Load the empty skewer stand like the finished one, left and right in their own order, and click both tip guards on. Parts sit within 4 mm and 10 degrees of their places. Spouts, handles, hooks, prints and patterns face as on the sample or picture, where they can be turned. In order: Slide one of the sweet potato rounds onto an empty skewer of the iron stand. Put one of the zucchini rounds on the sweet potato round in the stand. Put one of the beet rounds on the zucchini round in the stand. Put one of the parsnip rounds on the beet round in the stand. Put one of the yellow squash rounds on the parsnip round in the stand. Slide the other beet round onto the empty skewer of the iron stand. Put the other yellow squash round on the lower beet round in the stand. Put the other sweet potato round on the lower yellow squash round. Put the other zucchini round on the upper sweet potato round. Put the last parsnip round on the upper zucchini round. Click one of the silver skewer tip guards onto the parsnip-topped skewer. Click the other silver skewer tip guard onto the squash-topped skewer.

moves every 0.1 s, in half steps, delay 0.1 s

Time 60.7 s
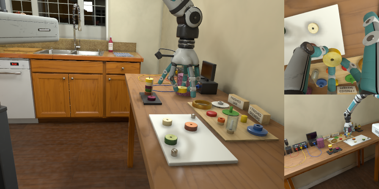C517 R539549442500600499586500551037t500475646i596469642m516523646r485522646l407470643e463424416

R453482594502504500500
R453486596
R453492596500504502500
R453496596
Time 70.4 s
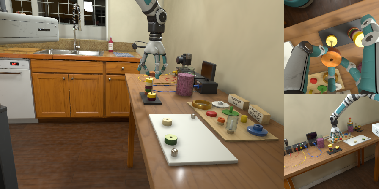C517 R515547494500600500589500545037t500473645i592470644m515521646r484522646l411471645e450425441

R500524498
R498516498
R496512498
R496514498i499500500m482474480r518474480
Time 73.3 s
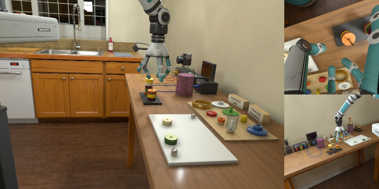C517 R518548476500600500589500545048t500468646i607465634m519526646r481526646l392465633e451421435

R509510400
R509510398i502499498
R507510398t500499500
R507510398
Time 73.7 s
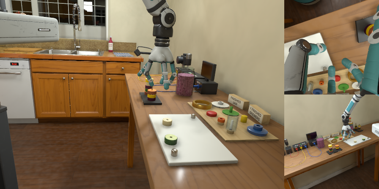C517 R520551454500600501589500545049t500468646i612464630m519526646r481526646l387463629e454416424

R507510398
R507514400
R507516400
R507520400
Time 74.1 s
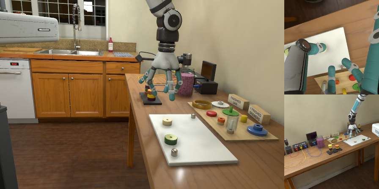C517 R522554432500600501589500545049t500467646i613463629m519526646r481526646l387463629e457415414

R509522402
R509526402
R507528404
R506528408
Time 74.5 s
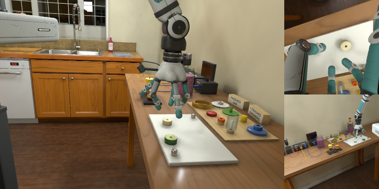C517 R524560410500600501589500545050t500467646i613463629m519526646r481526646l387463629e461417403

R506524414
R504518434
R502512456
R500504478
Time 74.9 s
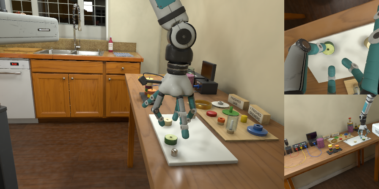C517 R526565394500600501589500545050t500467646i613463629m519526646r481526646l387463629e464421393

hold
hold
hold
R498516500
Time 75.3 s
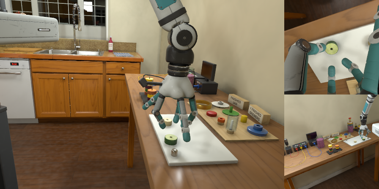C517 R526566392500600500589500545050t500467646i613463629m519526646r481526646l387463629e465421392

R496532498
R496542498
R498540498t500501500m499499500r501499500
R498534500t500504500m497496500r503496500
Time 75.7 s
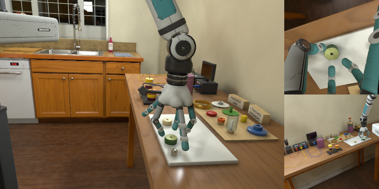C517 R526573392500600500589500545049t500467646i613463629m519526646r481526646l387463629e467426392

R498522500
R498510500t500504500m497496500r503496500
Rt500504500m497496500r503496500
Rt500504500m497496500r503496500
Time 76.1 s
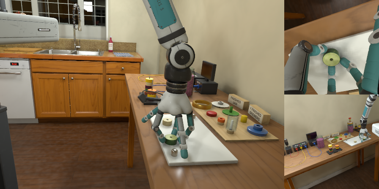C517 R526578392500600500589500545040t500471646i613463629m516522647r484522647l387463629e469430392

Rt500504500m497496500r503496500
R496494498t500499500m498498500r500499500
R496476498t500505498i499500501m497496498r503496498l501501501
R498452502t500511495i496501503m494492495r506492495l504502504
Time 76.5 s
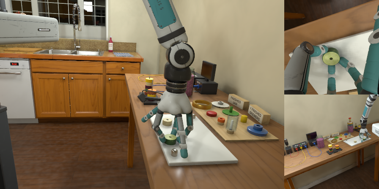C517 R526577392500600500589500545035t500473647i613463629m515520647r485520647l387463629e469430392

R497428516t500516492i494502506m492489493r509489493l506502505
R495416538i494502505l506502505
R490426563t500514493i494502505r508489494l506502505
R488446585i494502505l506502505
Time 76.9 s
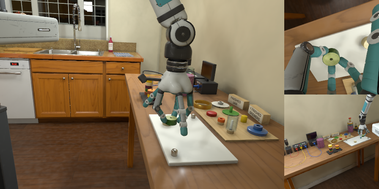C517 R525561398500600500589500545031t500476645i607465634m514518646r487519646l394466635e463419394

R487462597i494502505l506502505
R489468601i494502504l506502504
R487472601i497501502l503501502
R487472603
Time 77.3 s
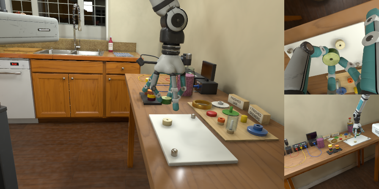C517 R523553420500600500589500545031t500475645i599467640m514518646r487519646l401468640e458413405

R487474603i497501502l503501501
R487476601
R487478603l503501502
R487482603l505501503
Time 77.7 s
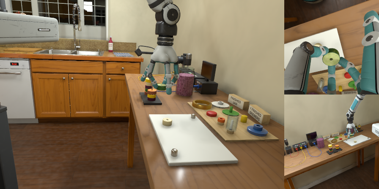C517 R521548443500600500590500545031t500475645i597468642m514518646r487519646l404469642e454412416

R487488603
R487492605l502501501
R487496605
R485498605l501500500
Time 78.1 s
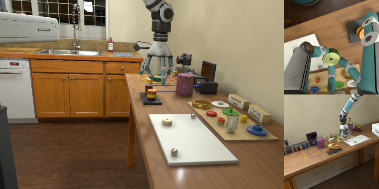C517 R518546467500600500589500545031t500475645i596468642m514518646r487519646l408470644e452415427

R487500601
R488500593
R490500571l502501501
R492500547
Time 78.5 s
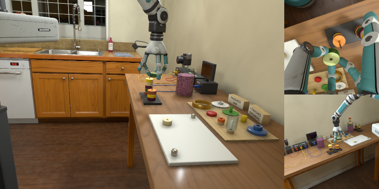C517 R516546489500600500589500545031t500475645i596468642m514518646r487519646l409470644e450423438

R494498522
hold
R498496498
hold
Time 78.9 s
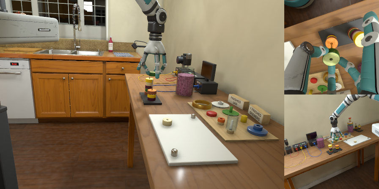C517 R515547494500600500589500545031t500475645i596468642m514518646r487519646l410471645e450425441

R498500500
R500512500
R502524500
R500524498
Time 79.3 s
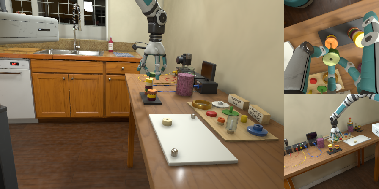C517 R516549494500600500589500545031t500475645i596468642m514518646r487519646l410471645e450426442

R498516498
R498512498
R496514498
R496524500
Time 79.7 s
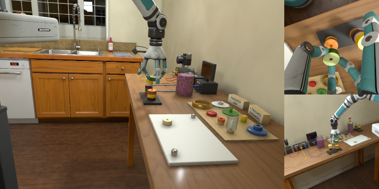C517 R516553494500600500589500545030t500475645i596468642m514518646r487518646l410471645e451429442

R498536500
R498546498
R498550498
R498544498
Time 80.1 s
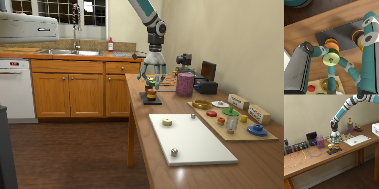C517 R516560494500600500589500545030t500475645i596468642m513518645r487518646l410471645e453434444

R498532498
R496518498
hold
hold
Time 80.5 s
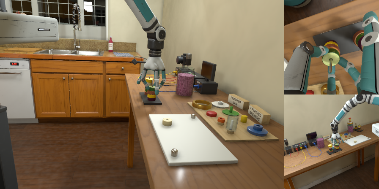C517 R516565494500600500589500545030t500475645i596468642m513518645r487518645l410471645e454438445

R498502500t500510496m495493497r505493497
R498498500t500504499m498498499r502497499
R498496498t500500499m500501500r500501500
R496490498t500500499
R496472498t500500499m500501499r500501499
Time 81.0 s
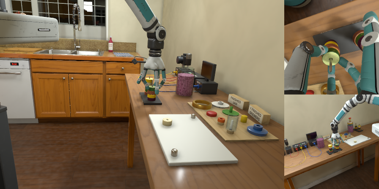C517 R516565494500600500589500545033t500473646i596468642m514519646r486519646l410471645e454438445

R498448496t500502499m499499499r501499499
R499428484t500499500m501501500r499500500
R501424466t500496501i508498494m504505501r496505501l489496494
R508450436i509497493l487496492
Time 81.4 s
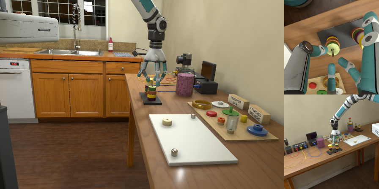C517 R516553492500600500589500545034t500473645i596468642m514519645r486519646l410471645e452430442

R514480411i510497493m503504501r497505501l487496492
R515502401i510497492l488496491
R513510403i508498494m501502500l489496491
R511516403m501501500
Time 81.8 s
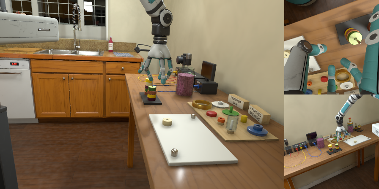C517 R520550473500600500589500545044t500470646i609465633m518524646r482524647l394466635e453421433

R513516403i503499497
R513520403
R513524405l499500499
R512528407
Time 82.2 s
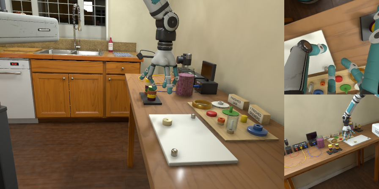C517 R523554451500600501589500545045t500470646i612464630m518525646r482525647l388464630e456419423

R512532407
R510534413
R511532423
R507524440
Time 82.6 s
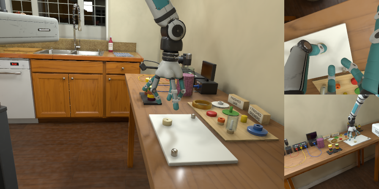C517 R526562432500600500589500545045t500470646i612464630m518525646r482525647l388464629e461421414

R504516460
R500506480
hold
hold
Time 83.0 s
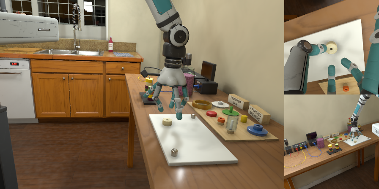C517 R527565425500600500589500545045t500470646i612464630m518525646r482525647l388464629e464424410

hold
R498514498
R496532496
R496542498
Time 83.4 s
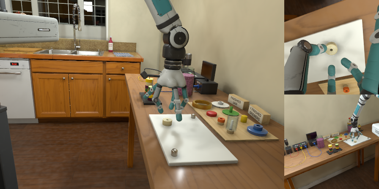C517 R527568424500600500589500545045t500470646i612464629m518525646r482525647l388464629e464425410

R498542500t500501500m499499500r501498500
R498534500t500504500m497497500r503496500
R498522498t500504500r503496500
Rt500504500m497497500r503496500
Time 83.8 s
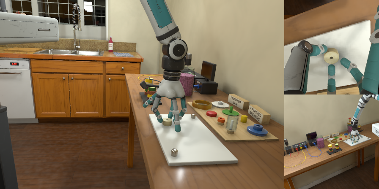C517 R527576425500600500589500545040t500472646i612464629m517523646r484523647l388464629e468431411

R496502498t500504500m498496500r503496500
Rt500504500m498496500r503496499
Rt500504500m498496500r504495499
R498494500t500501500m499500500r501499500
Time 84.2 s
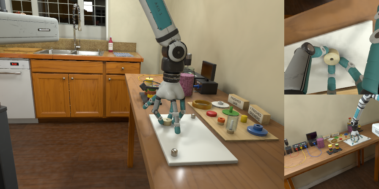C517 R527578424500600500589500545032t500476647i612464629m515520647r486519647l388464629e468432411

R498476500t500514493i498501502m493491494r508490494l502501502
R498456500t500527483i494502505m486481486r515480485l505502505
R495434510t500534474m481474479r519473477l506502505
R494418528t500533475i494502505m482475480l506502505
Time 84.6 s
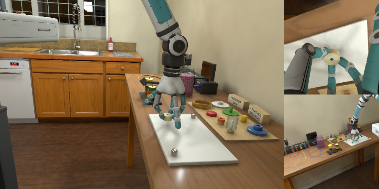C517 R527571425500600500589500545028t500478646i609465633m513518646r487518646l390465632e467429410

R489422551t500532476i494502505l506502505
R486436571t500531477i494502505l506502505
R483450583i494502504l506502504
R482458589i494502504l506501504
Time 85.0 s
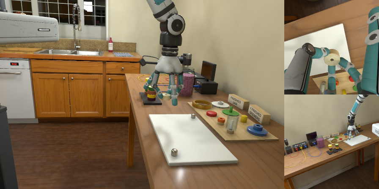C517 R525556438500600500589500545028t500479645i602467638m513519646r487518646l397467638e459419415

R482464593i494502504l504501503
R482468593i494502504l505501503
R482474595l502501501
R482478595
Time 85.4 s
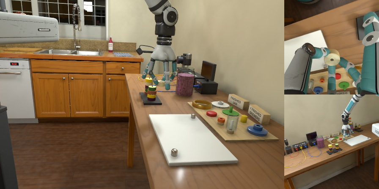C517 R521548459500600500589500545028t500479645i595469643m513519646r487518646l404469642e454416424

R481484597i499500500l501500500
R481490597l503501501
R482496591
R483502583i498501501l504501502
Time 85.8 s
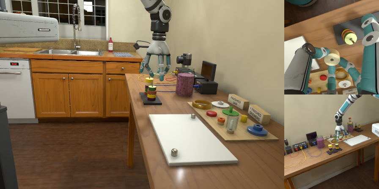C517 R518546481500600500589500545028t500479645i593470644m513519646r487518646l406469643e451420434

R486502565t500531478i497501501l504502502
R490500543
R494498520i497501501
hold
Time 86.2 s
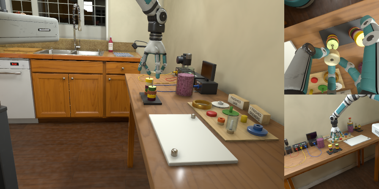C517 R515547494500600500589500545028t500479645i590471645m513519646r487518646l410471645e450425441

hold
R498512498
R498526498
R498526498
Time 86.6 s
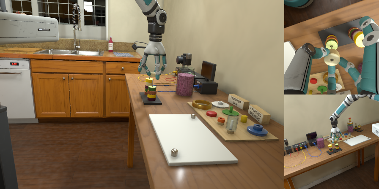C517 R515549494500600500589500545028t500479645i589471645m513519646r487518646l410471645e450426441

R498518498
R496514496
R496518496
R496532498
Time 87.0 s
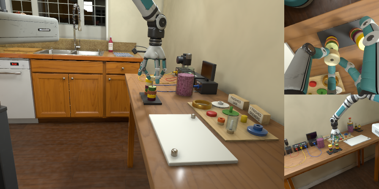C517 R516553494500600500589500545027t500479645i589471645m513519645r487518646l410471645e451429442

R496546498
R496550498
R496544498
R496530498
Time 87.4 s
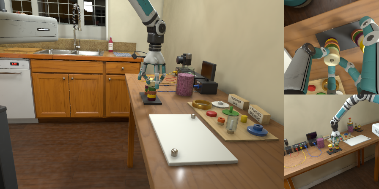C517 R516559494500600500589500545027t500479645i589471645m513518645r487517646l410471645e453433443

hold
Rt500532476r519475479
hold
R496512498t500525484m486481487r515480486
R496504498t500509495m495493496r505493496
R496498498t500500501m500500501r500500501
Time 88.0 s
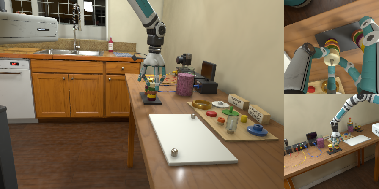C517 R516561494500600500589500545027t500478645i589471645m513518645r487517646l410471645e453435444

R496494498t500499500m500501500r500501500
R496490496t500501500
R496470496t500501499m500500499
R501448492t500500499r500500499
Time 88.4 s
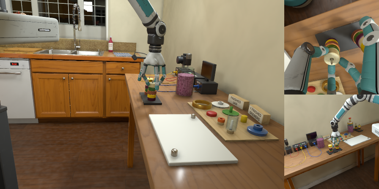C517 R516559494500600500589500545032t500476646i589471645m514520646r486519646l410471645e453434444

R519444470t500500499i502499499l498499499
R539456443t500498500i511496494m501501500r498502500l488496493
R553480426t500498501i516495491m502502501r498503501l484495491
R557500421t500498501i515495490l485495490
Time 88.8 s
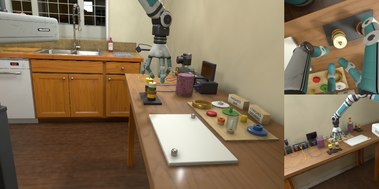C517 R522549485500600500589500545033t500475645i595469642m514520645r486520646l404469642e453427439

R559514419t500498501i512496491l488496491
R559518421i509497493m501501501l496498496
R557524421i506498495l493497494
R557526421i503499497l496498496
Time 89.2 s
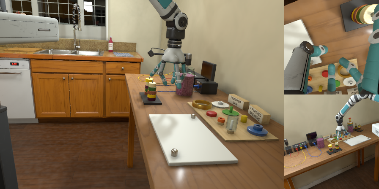C517 R536553468499600500589500545037t500473646i611464631m516522646r485521646l391465633e460431430

R555530421l497499497
R555532425
R553536428
R546538436
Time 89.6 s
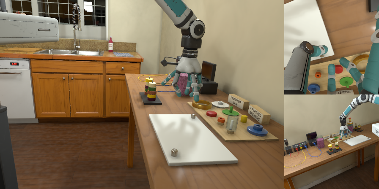C517 R549560451499600500589500545037t500473646i612464629m516522647r484521646l388463630e467440422

R533530451
R521518466
R510508483
hold
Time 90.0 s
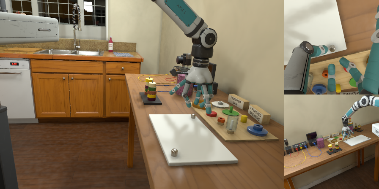C517 R556566441499600500589500545037t500473646i612464629m516522647r484521646l388463629e472450417

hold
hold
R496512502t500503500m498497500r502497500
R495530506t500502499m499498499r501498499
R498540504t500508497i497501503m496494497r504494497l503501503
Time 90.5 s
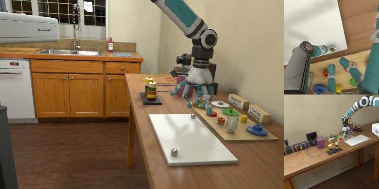C517 R556568441500600500589500545036t500474646i612464629m516522647r485521647l388463629e472451417

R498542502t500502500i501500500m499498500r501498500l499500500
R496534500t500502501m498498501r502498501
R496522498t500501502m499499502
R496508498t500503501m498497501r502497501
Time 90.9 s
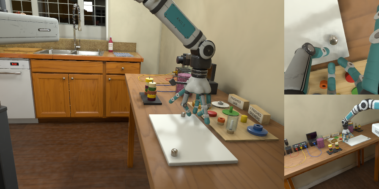C517 R556577442500600500589500545028t500478646i613464629m513518646r487518646l387463629e473459418

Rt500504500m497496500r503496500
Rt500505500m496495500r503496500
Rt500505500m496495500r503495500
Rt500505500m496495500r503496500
